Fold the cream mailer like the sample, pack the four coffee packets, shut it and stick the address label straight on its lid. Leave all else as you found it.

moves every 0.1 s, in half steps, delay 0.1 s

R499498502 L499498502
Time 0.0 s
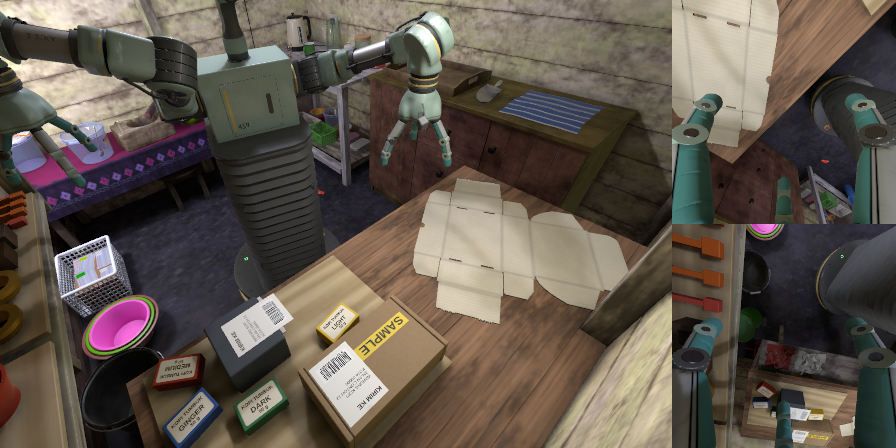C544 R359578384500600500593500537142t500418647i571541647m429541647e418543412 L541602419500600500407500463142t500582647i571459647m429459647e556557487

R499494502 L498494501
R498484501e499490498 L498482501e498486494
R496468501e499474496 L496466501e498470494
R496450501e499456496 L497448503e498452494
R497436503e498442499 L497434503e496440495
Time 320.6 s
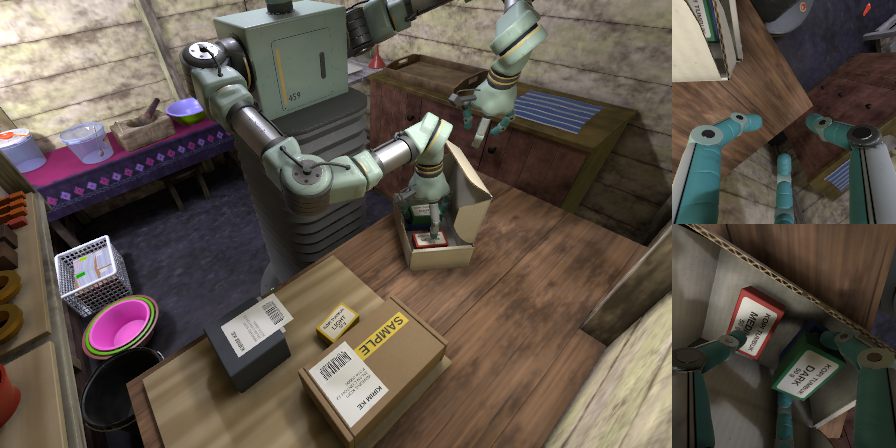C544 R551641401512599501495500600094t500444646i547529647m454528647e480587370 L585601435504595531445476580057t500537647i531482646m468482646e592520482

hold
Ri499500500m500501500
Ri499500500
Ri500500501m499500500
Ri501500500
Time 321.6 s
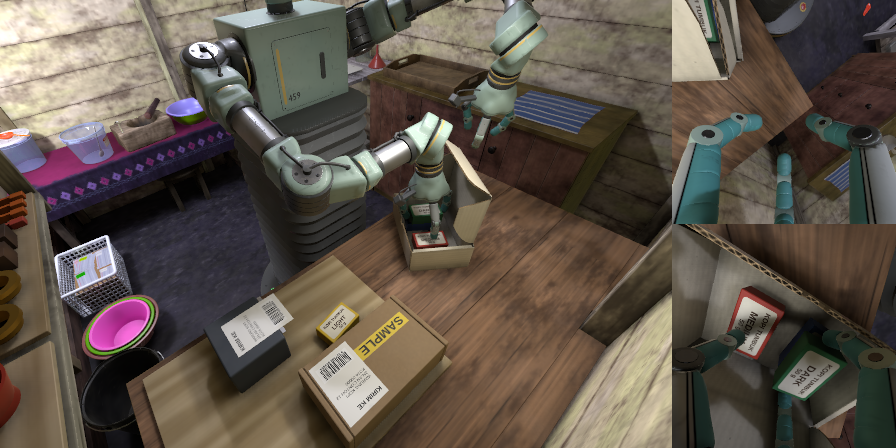C544 R551641401512599501495500600097t500443646i548528647m451529647e480587370 L585601435504595531445476580057t500537647i531482646m468482646e592520482

R489440499
R471420492
R446416479t500499500i501500500
R417428458e434454438
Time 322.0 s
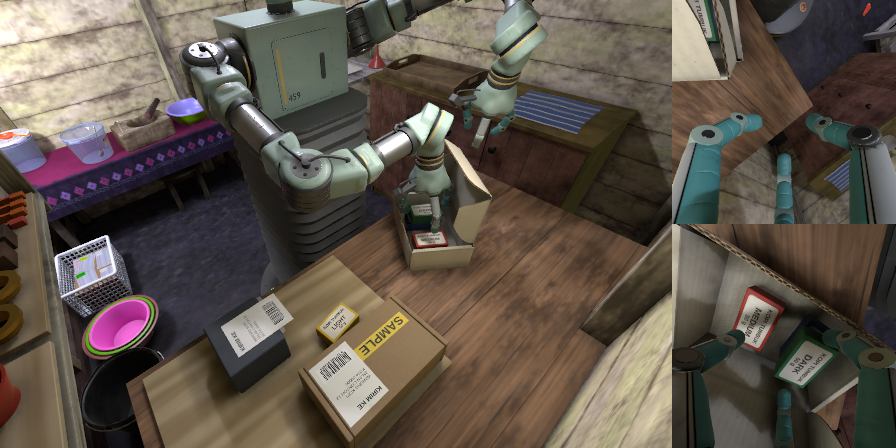C544 R549633400512599501495500600098t500443646i549529647m451529647e479579366 L585601435503595531445476580057t500537647i531482646m468482646e592520482

R400446436500502500500i502501500m499500500e409466431
R399464411t500499500e395484435
R410478393502504501500e394494444
R428486375502504501500
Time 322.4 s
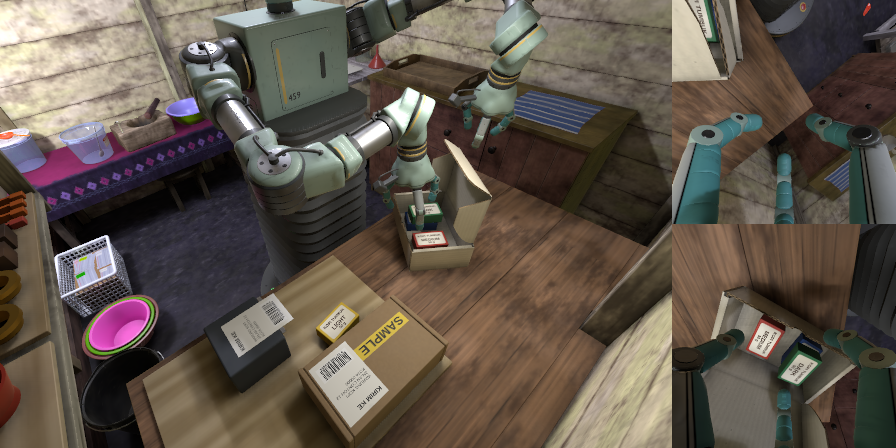C544 R535625390513599500496500600100t500442646i550529647m450529647e464575355 L585601435504595531445476580057t500537647i531482646m468482646e593520482

R443492365505506503500t500499500m499501500
R451496356502506501500
R451498356502508501500
R443498363502508501500
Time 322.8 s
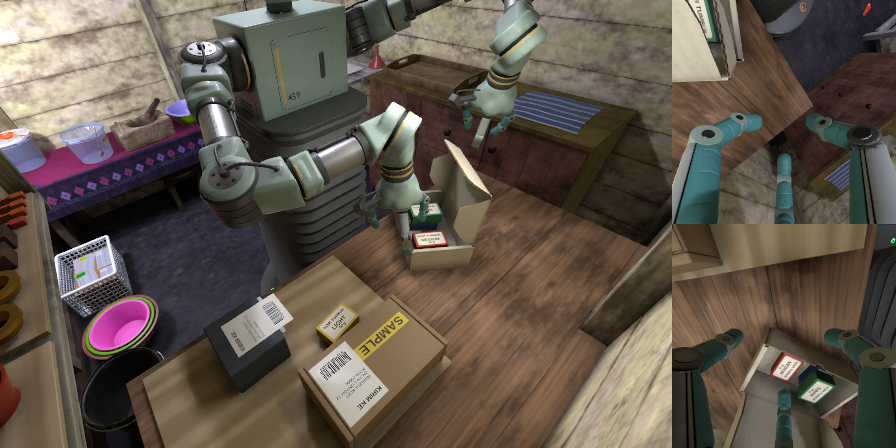C544 R526624369512599502499498600101t500441646i551529647m449529647e450575350 L585601435504595531445476580057t500537647i531482646m468482646e593520482

R430500375503510503500t500499500i502501500m498501500
R408500394505512503500e416506485
R388502412507516504500t500498500
R371502430507518504500
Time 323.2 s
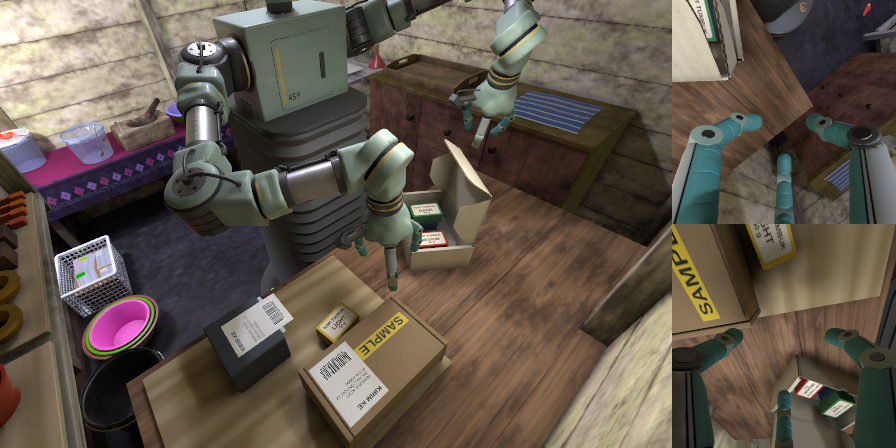C544 R516624349510599504505496600104t500440646i552530647m448530647e437575347 L585601435504595531445476580057t500537647i531482646m468482646e593520483

R361502439507520504500
R354502445507520504500
R367504452509518503500m499500500
R405502468507514502500
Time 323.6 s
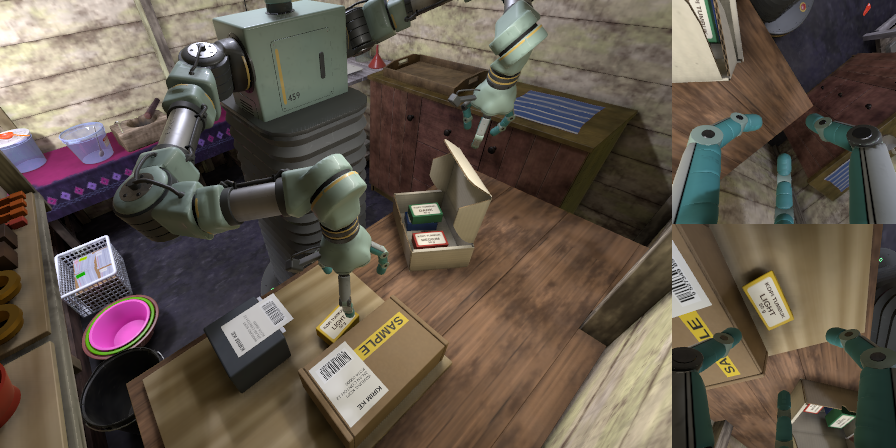C544 R494625339509599507515491598105t500439646i552530647m448530647e417574346 L585601435504595531445476580057t500537647i531482646m468482646e593520483

hold
hold
hold
hold
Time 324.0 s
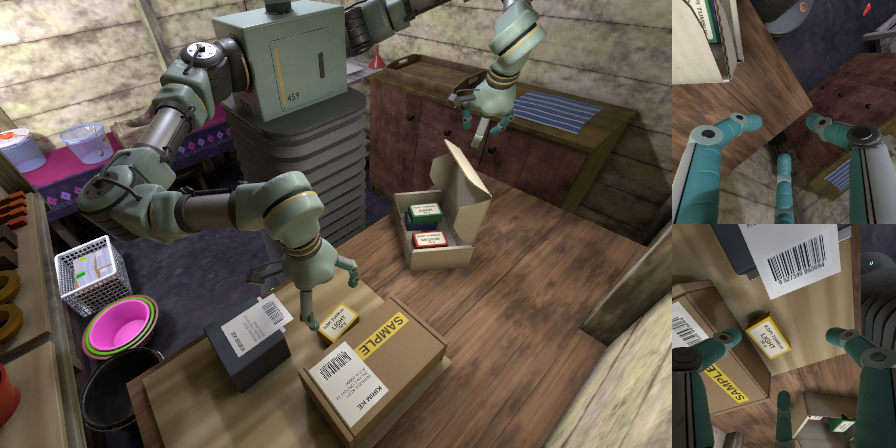C544 R485625336509599509520489597105t500439646i552530647m447530647e412573347 L585601434504595531445476580057t500537647i531482646m468482646e593520482

hold
hold
hold
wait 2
R501522504
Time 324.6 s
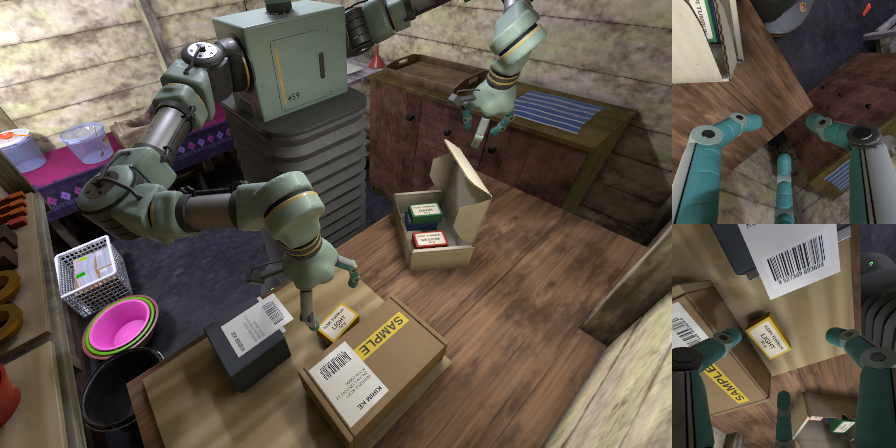C544 R485625336509599509520489597105t500439646i552530647m447530647e412573347 L585601434504595531445476580057t500537647i531482646m468482646e593520482

R502548506
R502572508
R502578508t500501500m501500500
R502572508500498500500
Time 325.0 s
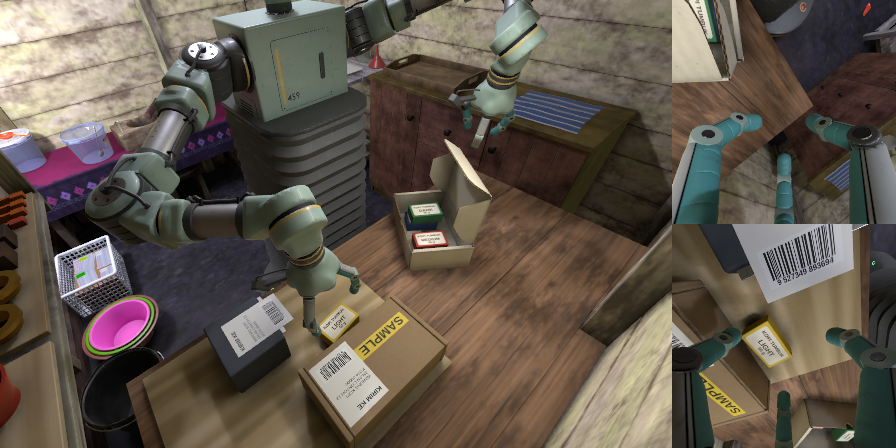C544 R486634336509599509520489597105t500439646i552530647m447530647e412579348 L585601434504595531445476580057t500537647i531482646m468482646e593520482

R502564506
R501554504t500504500i495497500m505497500
R501546502t500501500i499499500m501499500
R499532502t500504500i496497500m505497500
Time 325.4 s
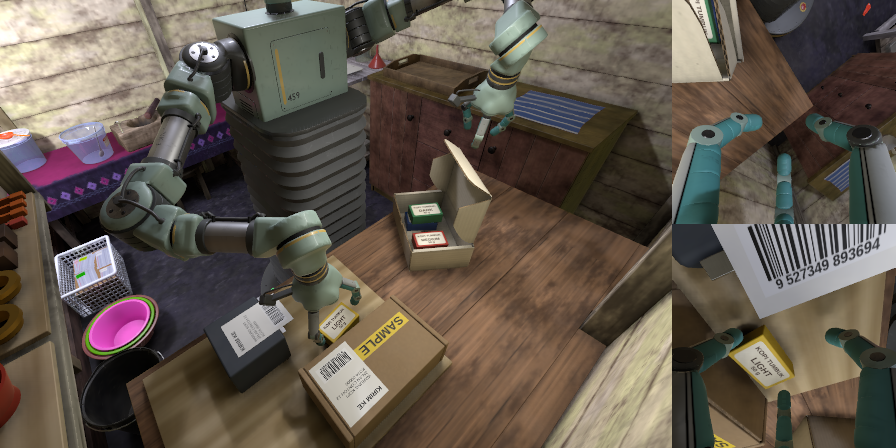C544 R486644337508599510519489597099t500442646i550529647m450529647e413584350 L585601434504595531445476580057t500537647i531482646m468482646e593520482

Rt500499500i501501500m499501500
R499504502
Rt500502500i497498500m503498500
Rt500505500i497498500
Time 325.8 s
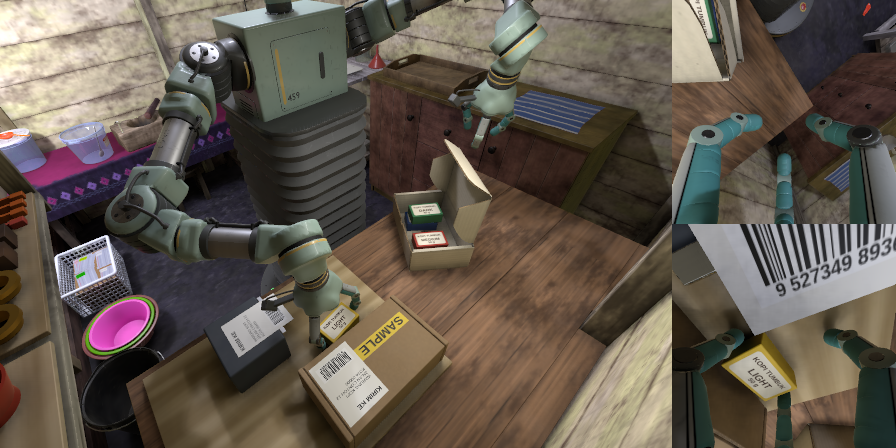C544 R486647337508599510519489598099t500442646i550529647m450529647e413586350 L585601434504595531445476580057t500537647i531482646m468482646e593520482

hold
Rt500504500i496498500m504498500
Rt500498500m500500499
Ri496498500m499500500
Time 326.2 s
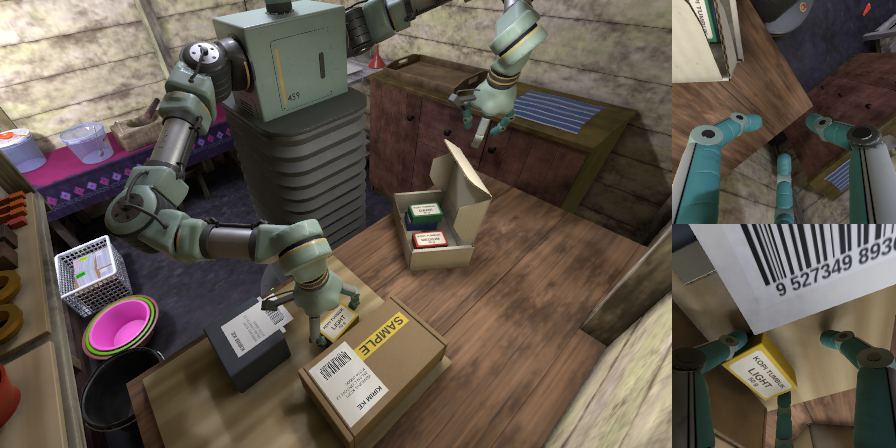C544 R486647337508599510519489598091t500445646i545526647m454527647e413586350 L585601434504595531445476580057t500537647i531482646m468482646e593520482

Ri496498500m499500500
Ri496498499
Ri496498499
Ri496497500
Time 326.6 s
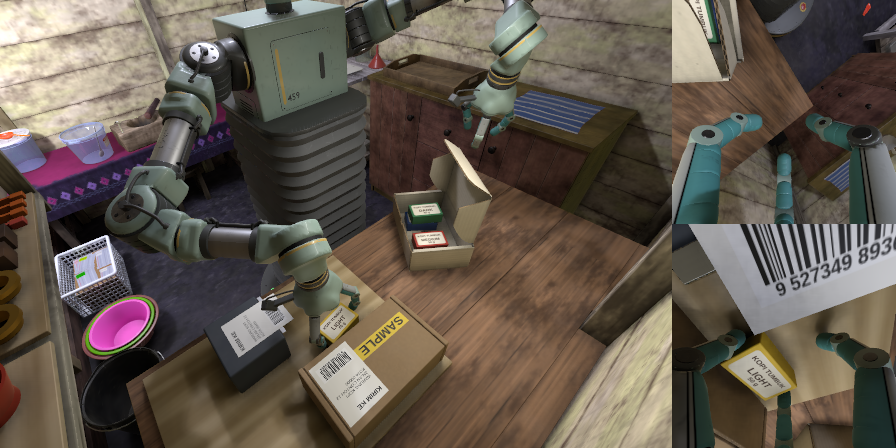C544 R486647337508599510519489598090t500444646i541524646m453528646e413586350 L585601434504595531445476580057t500537647i531482646m468482646e593520482

Ri496497500
Ri496497500
Ri496498500
Ri496498500
